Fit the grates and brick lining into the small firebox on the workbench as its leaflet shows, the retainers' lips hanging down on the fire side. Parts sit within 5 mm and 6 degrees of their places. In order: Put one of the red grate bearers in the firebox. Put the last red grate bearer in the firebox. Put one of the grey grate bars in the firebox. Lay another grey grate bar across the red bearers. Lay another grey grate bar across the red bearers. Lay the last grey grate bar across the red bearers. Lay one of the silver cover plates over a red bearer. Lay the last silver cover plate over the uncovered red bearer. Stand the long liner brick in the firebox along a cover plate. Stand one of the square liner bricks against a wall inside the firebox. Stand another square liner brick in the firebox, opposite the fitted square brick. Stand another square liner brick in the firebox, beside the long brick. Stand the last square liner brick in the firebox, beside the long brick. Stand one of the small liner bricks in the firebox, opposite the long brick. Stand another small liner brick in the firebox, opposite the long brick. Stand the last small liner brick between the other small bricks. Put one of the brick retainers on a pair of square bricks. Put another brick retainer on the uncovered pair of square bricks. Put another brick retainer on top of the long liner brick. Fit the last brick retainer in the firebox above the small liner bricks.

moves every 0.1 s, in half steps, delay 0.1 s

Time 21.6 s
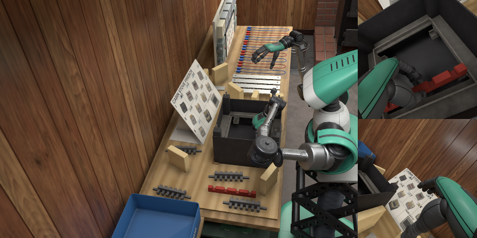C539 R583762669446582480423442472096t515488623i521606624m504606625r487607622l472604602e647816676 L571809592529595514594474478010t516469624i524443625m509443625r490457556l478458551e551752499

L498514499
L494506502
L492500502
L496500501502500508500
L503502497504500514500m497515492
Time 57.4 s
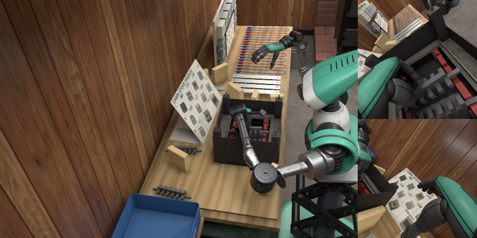C539 R582762669446582480423442472096t515488623i521606624m504606625r487607622l472604602e647816676 L551799590510599504475507403006t516463624i520442626m505442625r488443621l473447609e551774486

hold
Lt501470485m499508496
L501492498
L501490498
hold
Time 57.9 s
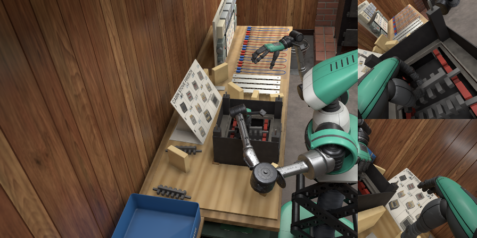C539 R582762669446582480423442472096t515488623i521606624m504606625r487607622l472604602e647816676 L551799590510599504475507403006t516463624i520442626m504442625r488443621l473447609e551774486

hold
hold
L504504499501502502500
L504514499502506506500
L504516499502508508500
L502510499502506506500
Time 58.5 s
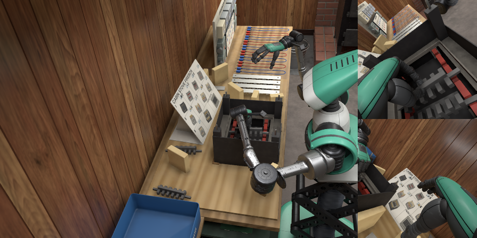C539 R582762669446582480423442472096t515488623i521606624m504606625r487607622l472604602e647816676 L551801590508600505473507404006t516463624i520442626m503442625r488443621l473447609e551775485

L502510499
L502510499
L502508499
L501508498
L501506498
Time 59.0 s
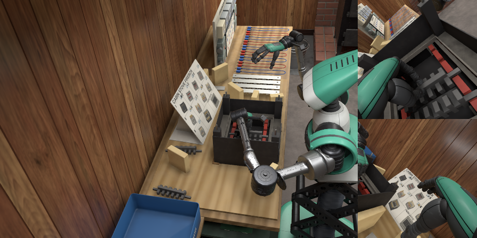C539 R582762669446582480423442472096t515488623i521606624m504606625r487607622l472604602e647816676 L552806590506600505470506405006t516463624i520442626m503442625r488444621l473447609e551777485

L501504498t500471486i499522490m501508496
hold
hold
L501500496
hold
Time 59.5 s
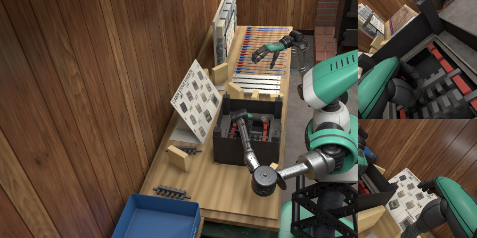C539 R583762669446582480423442472096t515488623i521606624m504606625r487607622l472604602e647816676 L552807591506600505471507405006t516463624i523442626m504442625r488443621l473447609e551777485

L501506496t499478491i497517493m501507497r500501500
L501502498500500500500t500492498i499506498m500502499
L501498498t500501500i501500500m500499500r500499500l500499500
L501498498496498499500t500502500i501499500l500498500
L501504496491498498500t500503500i500499500m500498500r500497500l500497500
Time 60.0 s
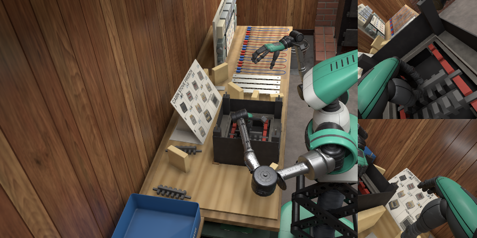C539 R583762669446582480423442472096t515488623i521606624m504606625r487607622l472604602e647816676 L552807591505600506471507405007t516463624i523440627m504441625r488443621l473447609e551778485

L501508498487496499500t500503500i500498499m500498500r500497500l500497500
L501510498487496499500t500506500i500495499m500494500r500494500l500493500
L499512498487498497500t500506500i499495498m500493500r500495500l500491500
L499510496489498499500m500494500r500495500l500492500
L499504498494498500500t500502501i499499500m500499501r500497500l500494500
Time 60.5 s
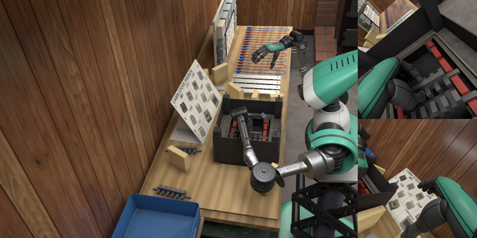C539 R583762669446582480423442472096t515488623i521606624m504606625r487607622l472604602e647816676 L552809590507600495474497404022t515470624i522434625m504432625r488435621l473436609e550775488

Li499501501m500503501
Lt500495500i499501500m500501500
Lt500501500i499502500m500502499r500501500
Lt500501500i500501500
Lm500501500
hold
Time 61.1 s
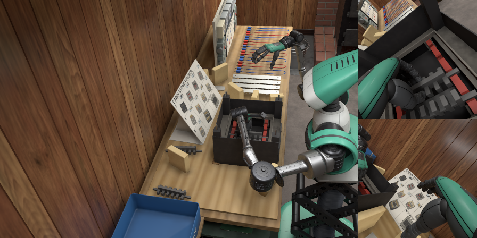C539 R583762669446582480423442472096t515488623i521606624m504606625r487607622l472604602e647816676 L552809590507600494474496403021t515471624i521435626m504435625r488434621l473433609e550775489

Lt500501500
L500502500
hold
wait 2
L503502503490500503500t500496500i500506500m500505500r500504500l500504501e496482516
L503504505483498505500
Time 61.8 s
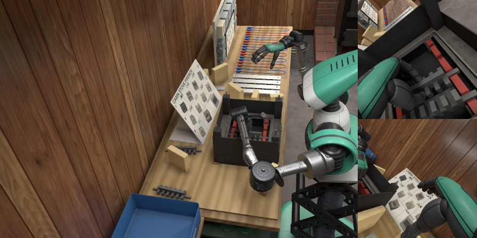C539 R583762669446582480423442472096t515488623i521606624m504606625r487607622l472604602e647816676 L552809590507600494474496403021t515471624i521435626m504435625r488435621l473433609e550775489

L501504504485498504500t500496500i500506500r500504500l500504500
Lt500496500i500500499m500505500r500504500l500506500
Lt500496500r500504500l500506500
Lt500496500m500504500r500504500
Lt500496500m500499500r500499500l500506500
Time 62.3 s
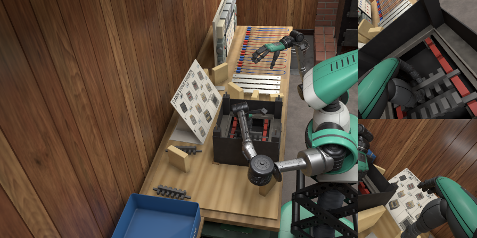C539 R583762669446582480423442472096t515488623i521606624m504606625r487607622l472604602e647816676 L552809591505599486475487404011t515465624i521439625m504440625r487440622l473442610e549771493

Lt501494498i500503499m500502499r500502499l499500500
Lt502482493i499509497m500505498r500504499
Lt504472487i499515495m501509497r501505498l500498499
Lt504470485i499516494m501510496r501506498
Ll500501500
L499500496504500499500l500501500
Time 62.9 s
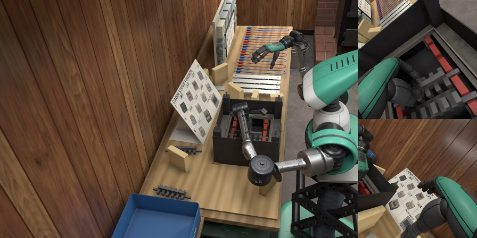C539 R583762669446582480423442472096t515488623i521606624m504606625r487607622l472604602e647816676 L552809591504599486475487404006t515462624i521441625m504440624r488440622l472442609e549772493

L498498494510500497500
L496494493515498494500t503472486l500501500
L496490491517498494500
L496488491519498493500
L496486491519498495500
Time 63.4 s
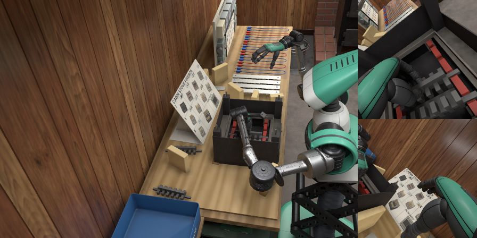C539 R583762669446582480423442472096t515488623i521606624m504606625r487607622l472604602e647816676 L552809590508600496474498403006t515461623i521440625m505440625r488440622l472443609e550775489

L496486493514500496500
hold
hold
L500492500
hold
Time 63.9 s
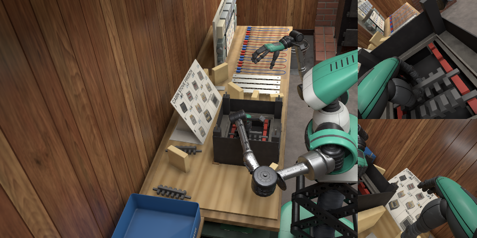C539 R582762669446582480423442472096t515488623i521606624m504606625r487607622l472604602e647816676 L551808590511599503474506404006t515461623i521440625m505440625r488440622l472443609e551778485

L502484499
L502476499
L502468499
L502466499
L505464511
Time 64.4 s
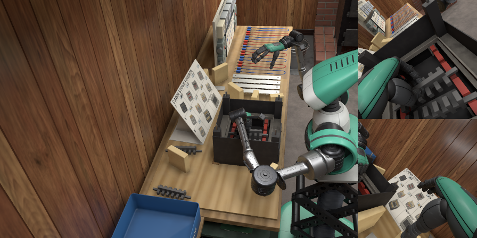C539 R582762669446582480423442472096t515488623i521606624m504606625r487607622l472604602e647816676 L551804590510599503474506404006t516461623i521440625m505441625r488442621l472444609e551776485

L507472527
L514482546e489486538
L517490558e488488549
L521492567502500499500e488490559
L522494571t501472486i500517493l500499500e491492560
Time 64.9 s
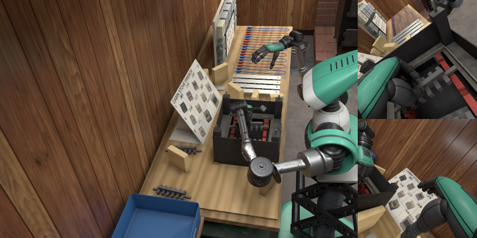C539 R582762669446582480423443472096t515488623i521606624m504606625r487607622l472604602e647816676 L554800600511599503474506404006t517461624i521440625m505441625r488443621l472444609e549773493

L519494565502500499500e494492557
L516492556e497494550
L512496538e498496533
L508498523e499498521
L504498509502500499500e500500508
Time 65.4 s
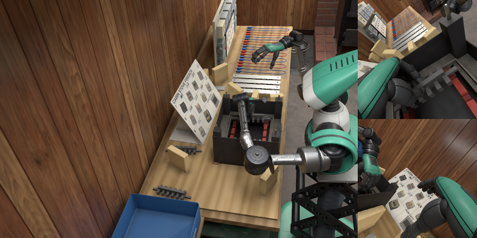C539 R583762669446582480423443472096t515488623i521606624m504606625r487607622l472604602e647816676 L558801615511599504474507404006t517462624i522440625m505441625r488442621l473443609e547772508

Le500498500
Lt500472486l500501500
hold
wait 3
L501490498
hold
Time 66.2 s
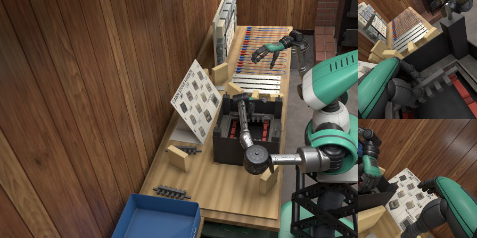C539 R582762669446582480423442472096t515488623i521606624m504606625r487607622l472604602e647816676 L558802616512599505474508404006t516462624i522440625m505441625r488442621l473444609e547772509

hold
hold
L500502500500506500500
L501510502500512500500
L499512502500514500500
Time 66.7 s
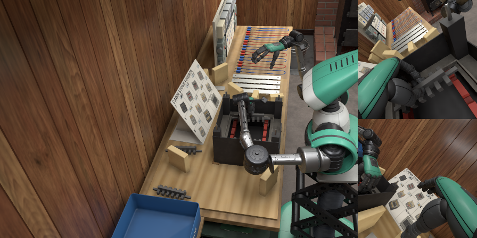C539 R583762669446582480423442472096t515488623i521606624m504606625r487607622l472604602e647816676 L558802615512599504473507404006t516462624i522440625m505441625r488442621l473444609e547773509

L499506502500510500500
L500508500t499473487i498517493
L502510499500502500500
L501510498
L502506499
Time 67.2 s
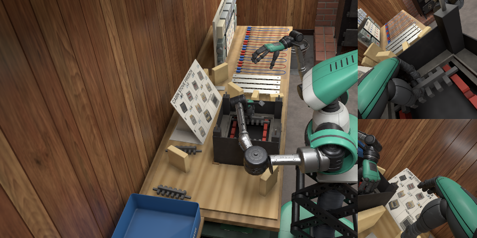C539 R582762669446582480423442472096t515488623i521606624m504606625r487607622l472604602e647816676 L558807616512599503466507406006t516462624i522440625m505441625r488442621l473444609e547776511

L502504499
L502502499
L501498498
hold
hold
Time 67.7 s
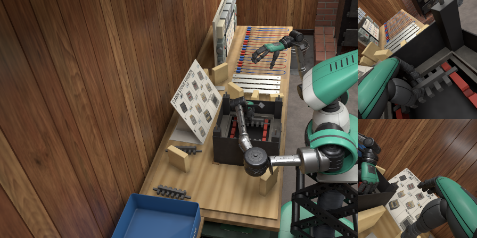C539 R583762669446582480423442472096t515488623i521606624m504606625r487607622l472604602e647816676 L558809616512599503465507406006t516462624i522440625m505441625r488442621l473444609e547777511

hold
L502500499t499479491i499513495m500506498r500503499
L502496499t499493497i499505498m500502499r500501500
L501480498t500501500i500499500m500499500r500499500l500499500
L499466496498500501500t500501500i500499500m500498500r500498500l500498500e500476500
L494456479497498503500t500501500i500498500m500498500r500498500l500497500
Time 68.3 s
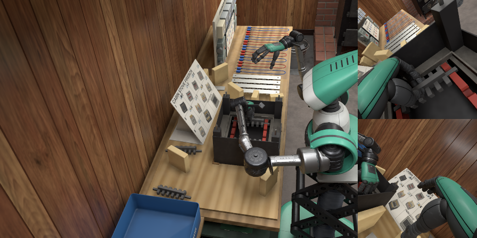C539 R583762669446582480423442472096t515488623i521606624m504606625r487607622l472604602e647816676 L558808616512599503466507406009t516463624i521439625m504440625r488442621l473444609e547777511

L492464463493496504500t500507500i500495500m500495500r500495500l500493500
L494478470495498503500t500508500i500495500m500495500r500494500l499490500
Lt499507500i500497500l500492500
hold
hold
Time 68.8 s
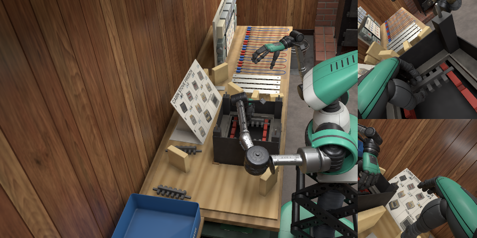C539 R583762668446582480423442472096t515488623i521606624m504606625r487607622l472604602e647816676 L557801610510600500467504406021t516470624i522434625m504435625r488435621l472433609e547772507

Lt500501501
hold
L496498478497498503500t500504500i499496500m500496500r500495500l500495500
L487498443491496506500t500504500
L480496416486494510500
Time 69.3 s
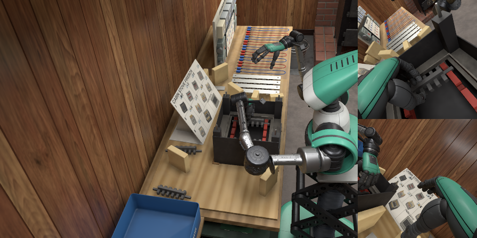C539 R583762669446582480423442472096t515488623i521606624m504606625r487607622l472604602e647816676 L557801609509600499467502406024t515473624i521434625m504434625r488434621l473431609e547771506

L478496407484492510500e511482429
L479496412484492510500e513480437
L481498420486494508500e515482445
L485498434487496507500
L487498450489496505500
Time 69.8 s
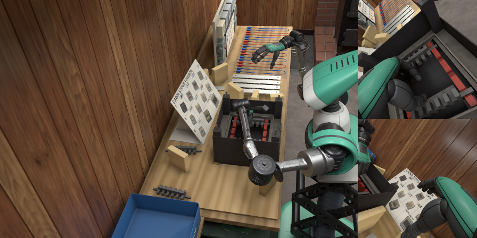C539 R583762668446582480423442472096t515488623i521606624m504606625r487607622l472604602e647816676 L551800586501599487473488404031t515476624i521430625m504430625r488430621l473427609e550768489

L491498467
L496498486496498501500
hold
hold
hold
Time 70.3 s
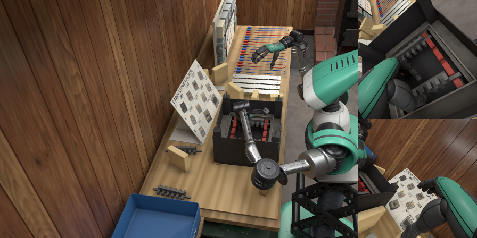C539 R583762669446582480423442472096t515488623i521606624m504606625r487607622l472604602e647816676 L549800579498598482476482405031t515476624i521430625m504430625r488430621l473427609e552767484

hold
hold
L500500500
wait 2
L498520499500502500500
L497538497501504498500
L499544496
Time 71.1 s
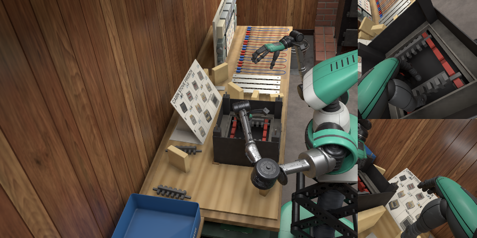C539 R583762669446582480423442472096t515488623i521606624m504606625r487607622l472604602e647816676 L549801579498598482476482405031t515476624i521430625m504430625r488430621l473427609e552767484

L499540498
L500532500
L500522500
L500510500
hold
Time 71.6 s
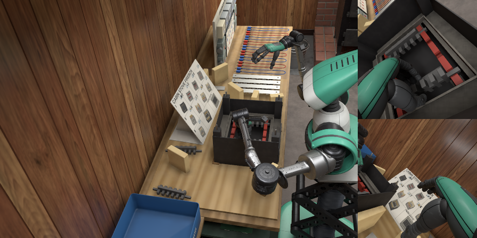C539 R583762669446582480423442472096t515488623i521606624m504606625r487607622l472604602e647816676 L549811579499598482474483405031t515476624i521430625m504430625r488430621l473427609e552772483

hold
Lt500496500i500501501m500502501r500502500l500502500
Lt500494500i500503501m500504501r500505500l500505500
Lt500494500i500504500m500504500
Lt500495500i500507500m500506500r500504500l500505500
Lt500496500i500506500m500506500r500504500l500505500
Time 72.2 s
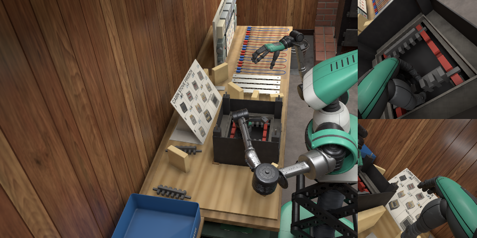C539 R583762669446582480423442472096t515488623i521606624m504606625r487607622l472604602e647816676 L549811579499598483474483405023t515471624i521433626m504434626r488434621l473431609e552772483

Lt500496500i500501500m499500500r500505500l500505500
Lt500496500m500499499r500505500l500505500
Lt500496500r500499500l500505500
Lt500495500r500499500l500505500
Lt501488496i500509498m500504499r500503499l500501500
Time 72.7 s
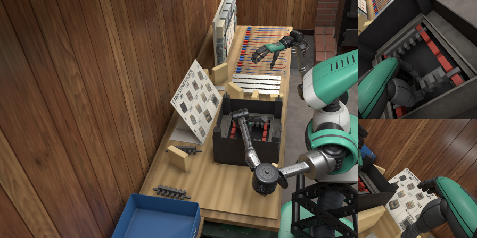C539 R583762669446582480423442472096t515488623i521606624m504606625r487607622l472604602e647816676 L549811579499598483474483405016t515466625i521435626m504435625r487437622l473439609e552772483

Lt503477490i500517495m500508498r500505498
Lt505467482i499521492m500511496r501506498
Lt504473485
Lt503482489i499517493m500508497l500501500
Lt503486492
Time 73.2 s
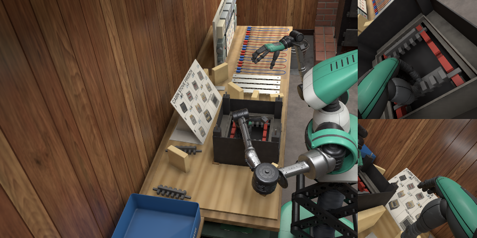C539 R583762669446582480423442472096t515488623i521606624m504606625r487607622l472604602e647816676 L549811579499598483474483405000t515447617i520440624m504440624r488440620l473440609e552772483

L499500496
Lt503487493i500517494r500501500
Lt504486492m501507497l500501500
L499500496500500500500
L498500492506500498500i499517493m500508498r500502500l500502500
L497498490514500496500t503486492i498517493
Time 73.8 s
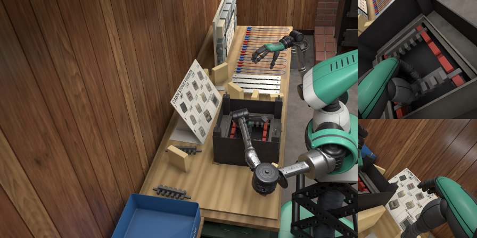C539 R583762669446582480423442472096t515488623i521606624m504606625r487607622l472604602e647816676 L549811579499599484474484405000t516445617i522442625m505441624r488442620l473442609e552772483

L499498488517500495500m500508497
L497496488515500496500t503485491i498518492r500502499l500501500
L497492490510500497500i499519492m501508496
L498488492r500502499
L498484494e501488496
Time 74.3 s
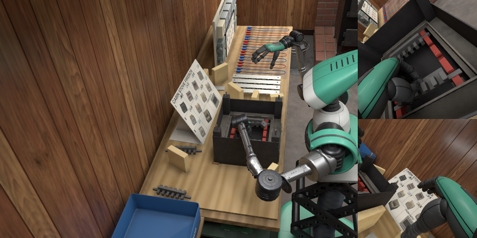C539 R583762669446582480423442472096t515488623i521606624m504606625r487607622l472604602e647816676 L549810579503600495474496404000t515444617i521442625m504442624r488443620l473444609e554776477

L498480494t504485491
L499480496
L497480497
L499486498t504486492i500518493
Lt501514507i501501501m500499502r499498502l500502500
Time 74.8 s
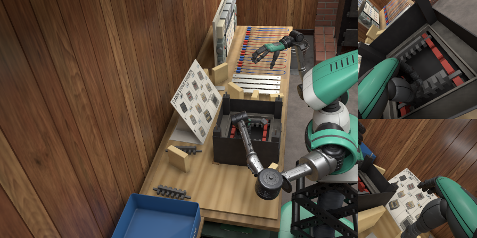C539 R583762669446582480423442472096t515488623i521606624m504606625r487607622l472604602e647816676 L548806578503600495474496404000t514444618i521443625m504443624r488444620l473444609e554773477

Lt501513507i500504501m500502502r499501502l500503500
Lt500512506i498505500m500503501
L500500500i499507499m500505500r500505500
Lt501500500m500502499r500505500
Lt503484494i499510496m500504498
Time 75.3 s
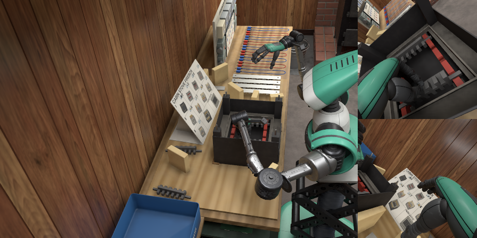C539 R583762669446582480423442472096t515488623i521606624m504606625r487607622l472604602e647816676 L548806578503600495474496404000t514457624i521447626m504446626r487446622l473447609e554773478

Lt502492498i499505498m500501499
Lt501497499i499503499
L502498501496500501500t501502500i500501499m500497500r500497500l499497501
L503498503488500503500t501514502i500490501m500490501r500491500l499491501
L506498507481498505500t501524501i500481500m500478501r500481501l498479501
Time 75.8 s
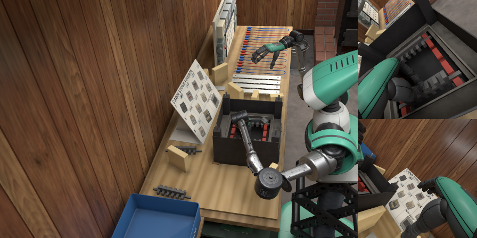C539 R583762669446582480423442472096t515488623i521606624m504606625r487607622l472604602e647816676 L549805578502600493474494404000t514456624i521446626m504445625r487448622l472445610e554773478

L509498510473498507500t501526500i500478500m500483500r500478500l501477499
L511498512471500508500i500484499m500486500
L511498512471500508500i500492499r500490499l502492499
L511498510470498506500
L509498510469498508500
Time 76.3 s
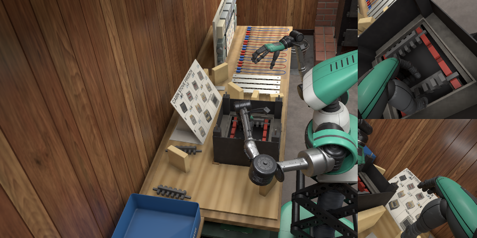C539 R583762669446582480423442472096t515488623i521606624m504606625r487607622l472604602e647816676 L551805580497595469476469408046t515483624i521422625m504423626r487423622l473420609e550767489

L509498510473500507500
L508498508479500506500
L505498505486500504500
hold
L500500500498500501500
